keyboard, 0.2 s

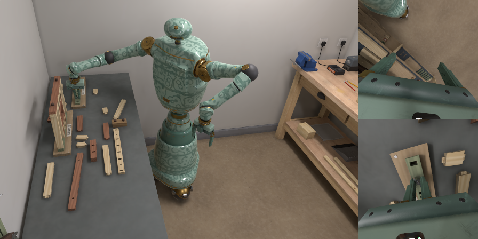R -620 1133 1716, 0 100 -1, -97 0 -23, 13. L 206 1092 1290, 0 100 0, 76 0 -65, 110. Base. Camera 2021, 4 60 80, 100 -7 0

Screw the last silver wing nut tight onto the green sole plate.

R> q7 z29
